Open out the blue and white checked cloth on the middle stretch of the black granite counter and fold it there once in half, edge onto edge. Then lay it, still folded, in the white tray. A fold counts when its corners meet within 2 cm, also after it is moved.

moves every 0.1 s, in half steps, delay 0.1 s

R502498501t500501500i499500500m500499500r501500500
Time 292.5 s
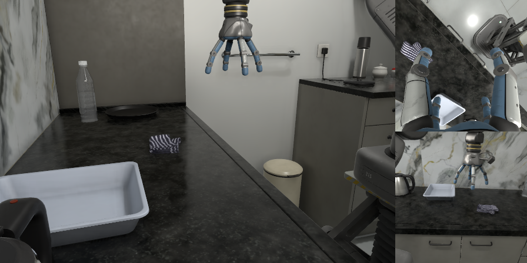C516 R525513450500600500523500403126t500427623i572500623m500572623r428500623e584463417

R492502506499506504500t500512500i488500500m500488500r512500500
R477508511495514509500
R464518519493524513500t500510499i490500499m500490499r510500499
R456526523492528516500t500507499i497500499m500497499r503500499
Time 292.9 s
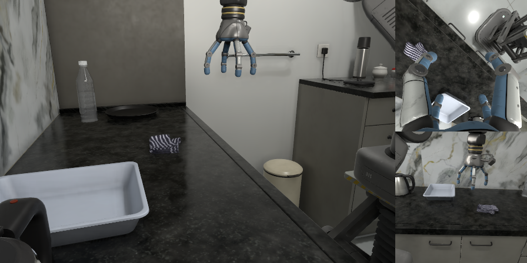C516 R521515452496600498516499401110t500438624i561500624m500561624r439500624e582465419

R452532523490530518500i496500500m500496500r504500500
R451536525489532519500t500499501i492500501m500492501r508500501
R449542525491532520500t500512502i471500499m500471499r529500499
R451544525491532518500t500501500i499500500m500499500r501500500
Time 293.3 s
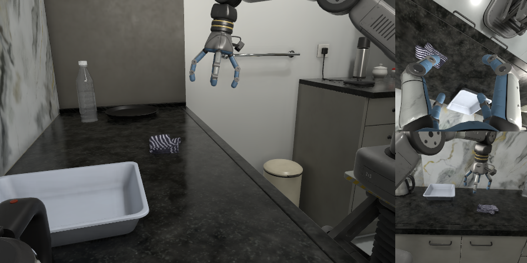C516 R510523457482598493494492401099t500442623i555500624m500555624r445500624e578471424

R449546525491532518500t500515499i483500498m500483498r517500498
R450550523491532520500t500495498i513500499m500513499r487500499
R450552523491532520500t500495499
R452552523491532518500
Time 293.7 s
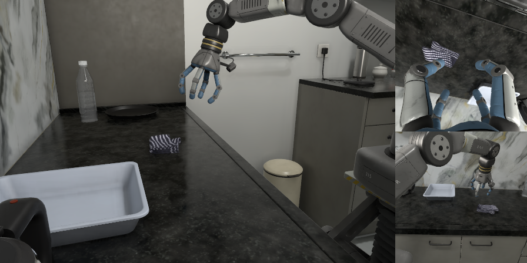C516 R498534462467594493472483406083t500450623i546500624m500546624r454500624e574478428

R451554525491532518500
R452558523491532520500i503500500m500503500r497500500
R452558523491530520500
R454556522491528518500
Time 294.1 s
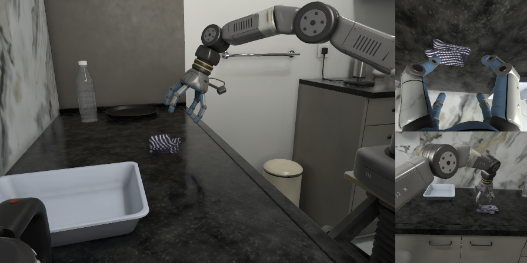C516 R486546467453588496454471416098t500444623i556500623m500556623r444500623e570487431

R457552519492528516500
R461548516493524514500
R469538515496520511500
R477528511497514509500
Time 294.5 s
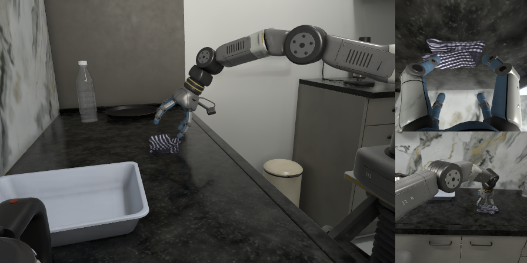C516 R477558472443582501442461428098t500444623i556500623m500556623r444500623e566499433

R487516506498508506500
R497506501499504504500
R501498498
R503496499500500500500
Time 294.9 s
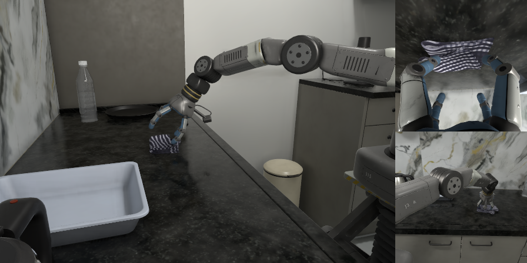C516 R474561473440580503440458432098t500444623i556500623m500556623r444500623e564504434

hold
R502496501
R502498501
R504504501502498501500
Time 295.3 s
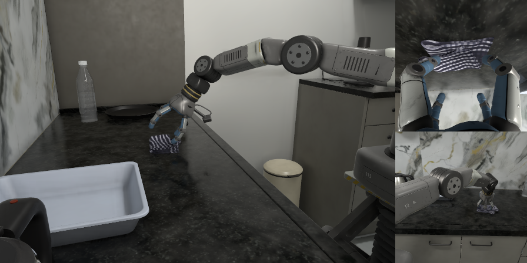C516 R474561473441580503440458432098t500444623i556500623m500556623r444500623e564504434

R506508502
R504508501
R503508499
R503510499
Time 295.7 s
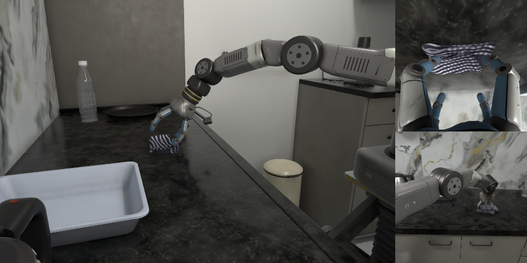C516 R475563473440580503440458431098t500444623i556500623m500556623r444500623e564504434

R503510499
R502508501
R502508501
R502508501
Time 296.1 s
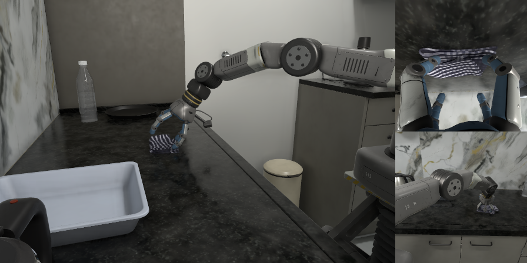C516 R475566473440580503440458431098t500444623i556500623m500556623r444500623e564506434

R503510499
R503510499
R502496501t500499500
hold
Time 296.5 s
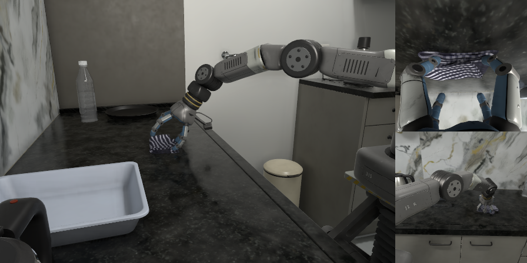C516 R475567473440580503440458431098t500445623i555500623m500556623r444500623e564506434

hold
hold
Rt500499501i501500500
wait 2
R501502498t500499500
R503506497
R508504488
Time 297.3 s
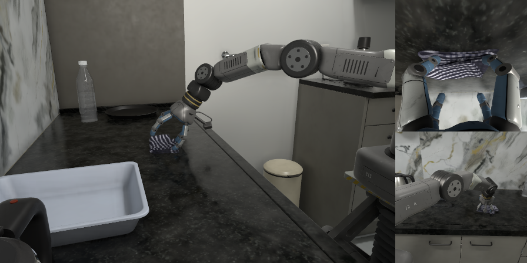C516 R475567473441580503440458431099t500444624i556500623m500556623r444500623e564507434

R516504478
R526504467t500499499
R535506461i503500500
R538504458t500498499
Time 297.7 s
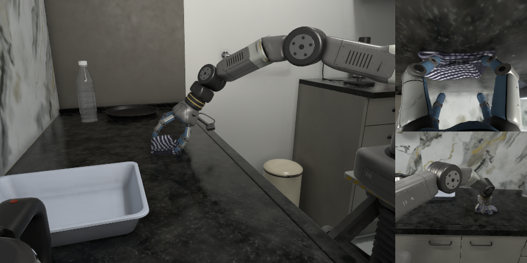C516 R478567469440580503440458431098t500444623i554500623m500556623r444500623e565498432

R539504456i504500500
R537504456t500498500i505500499
R537504456i506500499
R537504456
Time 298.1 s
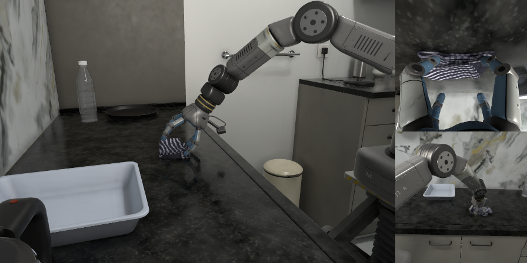C516 R485567461440580503440458431099t500444623i554500623m500556623r444500623e569486428

R535506459
R531506466i506500500
R521504476
R512504485t500498501i507500500
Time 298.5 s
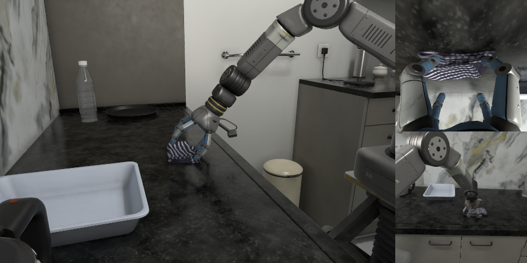C516 R492567452440580503440458431099t500444623i555500623m500556623r444500623e572478424

hold
Ri507500499
hold
R500502500i507500499
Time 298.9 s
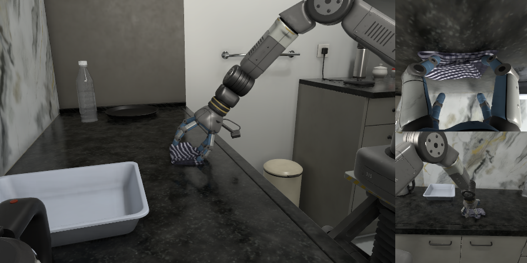C516 R493567451440580503440458431099t500444624i555500623m500556623r444500623e572477424

R500492500
R500476500t500498499
R500462500
R502458501t500501499i498500500
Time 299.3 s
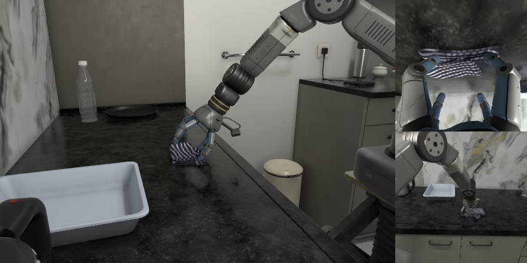C516 R493565450441580503440458431100t500443624i561500623m500556623r444500623e573476423

R502474501i495500500
hold
hold
hold
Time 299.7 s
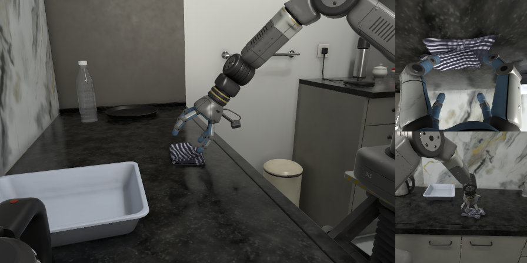C516 R493560450440580503440458431099t500444623i557500623m500556623r444500623e575473422

hold
R502496501
hold
R502496501
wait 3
Rt500499501i502500501m500501500r497500500
Rt500495502i511500499m500505501r490500499
Rt500489501i524500495m500511501r472500493
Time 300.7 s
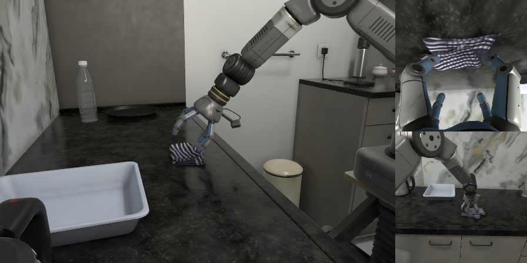C516 R493559451440580503440458431100t500443623i558500623m500557623r442500623e575473422

Rt500489500i531500489m500514500r468500489
Rt500489499i528500487m500511499r472500487
Ri518500489r484500490
Rr492500494
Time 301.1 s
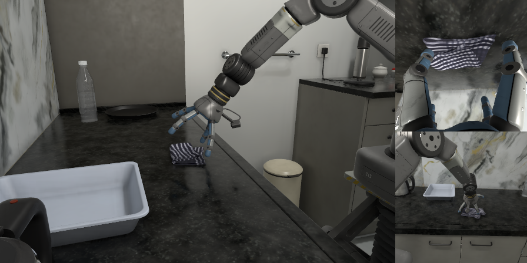C516 R493559451440580503440458431126t500429624i591500613m500572623r409500613e575473422

hold
Rt500501500m500499500
R504498499501494496500t500512500m500488500
R508502501503484492500m500488500
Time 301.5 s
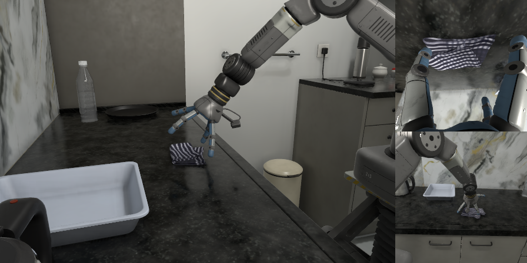C516 R493559450441580503441458431126t500428623i596500609m500572623r404500609e575473422

R508504501505478491500t500511500m500489500
R508504501506478489500t500507499m500489499
R506504500505478487500t500506500m500489500
R508504501505478487500t500505500m500489500
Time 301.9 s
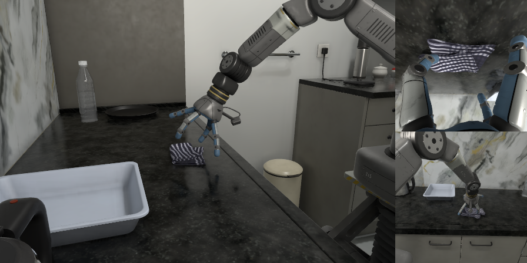C516 R495561450447585497449465421100t500442623i596500608m500556623r404500609e574474423

R508504501507478487500t500506500m500488500
R508504501507478486500t500507500m500489500
R506504500505478485500t500508500m500495500
R506504500505480485500t500508500m500496500
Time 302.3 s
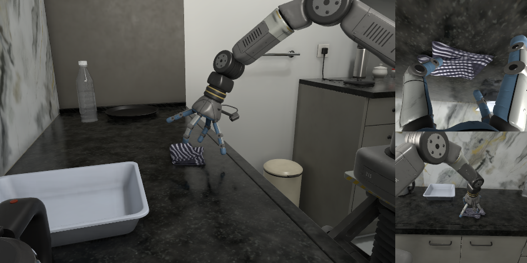C516 R496562450458590493460474412079t500450623i596500608m500543623r404500609e572477425

R506504500508480484500t500508500
R506504500508480484500t500499500m500499500
R506504500506482483500t500507499i498500502m500483497r502500502
R506504500506482483500t500501500i501500500m500498500r499500500
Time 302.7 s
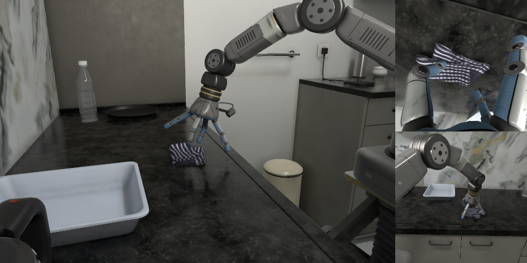C516 R498564450470595492471483406071t500456623i596500608m500541623r404500609e570481425

R507504498508482484500t500513498i498500502m500486497r502500502
R507504498509482482500t500501500i501500500m500507501r499500499
R506502500509484482500r499500499
R506504500509484482500
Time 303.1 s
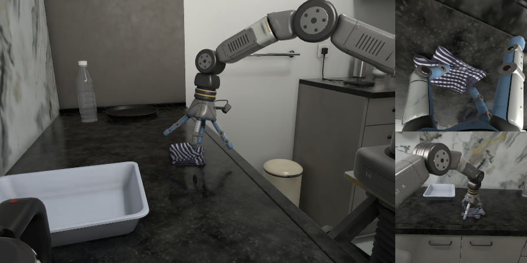C516 R499565450485599494482492402056t500463623i595500610m500533622r405500610e566486424

R507504498509484482500
R507504498509484482500
R504502499507488486500
hold
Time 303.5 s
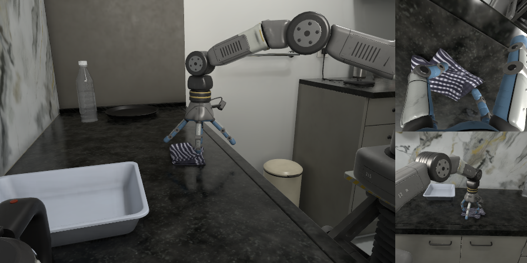C516 R501567450498600500493500400065t500461623i596500609m500539623r405500610e562493423

hold
hold
R504500501500496500500
R506504502498488499500
R507508505498486499500
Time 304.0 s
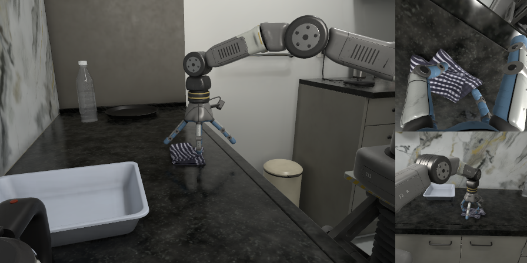C516 R501567450500600501496501400065t500461623i596500608m500540623r405500610e561494423

R506508502499492502500
R502510501
R500508500
R502510501
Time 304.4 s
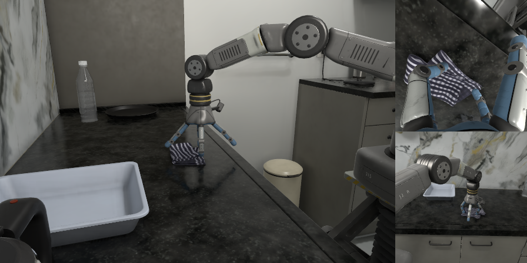C516 R501569451500600500502500400065t500461623i596500608m500540623r405500610e562495423

R503510499
R503510499
R502508501
R502508501
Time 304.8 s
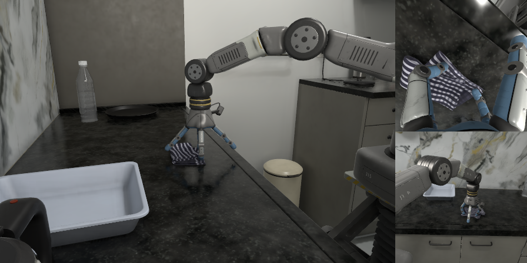C516 R501572451500600500502500400065t500461623i596500608m500540623r405500610e561496424

R502510501
R502496501
hold
hold
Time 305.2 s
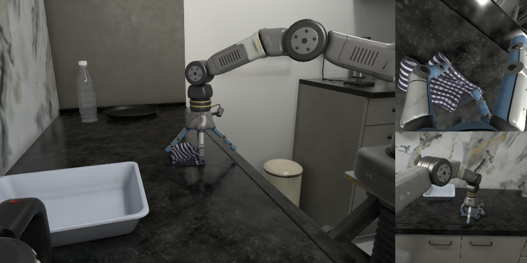C516 R502572451500600500502500400066t500461623i596500608m500540623r405500610e561496424

hold
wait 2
R501500498
R503502497500504500500
R512502489500532500500
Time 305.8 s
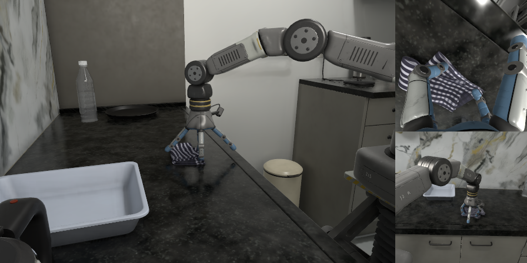C516 R501572451500600500502500400065t500460623i596500608m500540623r405500610e561496424

R520500479501562498500
R526500473501578498500
R526500473500580500500t500499501
R527500471500580500500
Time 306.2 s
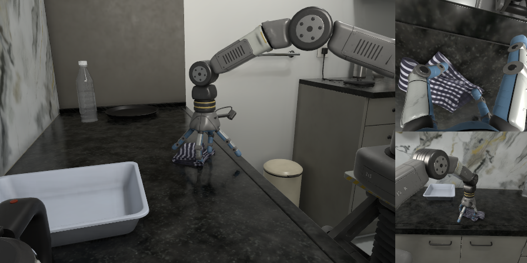C516 R505572446500600500458500409065t500460623i596500608m500539623r405500610e563490422

R528500469500580500500m500502501
R528500468500580500500
R528500469500580500500
R525500477500580500500
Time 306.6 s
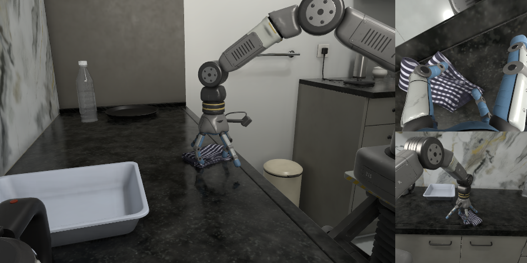C516 R511572440500600500414500448066t500460624i596500608m500539623r405500610e566483418

R522500485500582500500
R519500494500580500500t500500499
R516500502498580499500m500501500
R515500505498580499500
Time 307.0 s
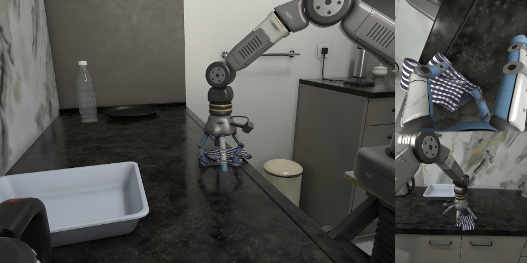C516 R515572437500600501400500505065t500461623i596500608m500540623r405500610e568478416

R515500505500580500500t500499500
R515500505500580500500
R518500504500580500500
R521500505501580498500
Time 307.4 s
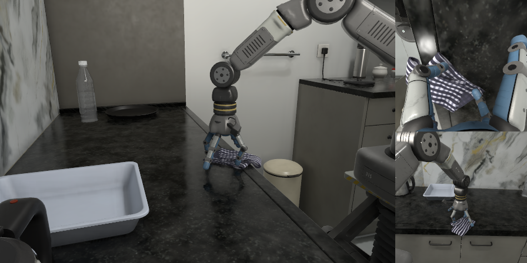C516 R518572438500600500420500561066t500461623i596500608m500540623r405500610e569477417

R527500507501578498500t500498500
R537498511500570500500
R546498514500560500500
R547500512500536500500t500499501
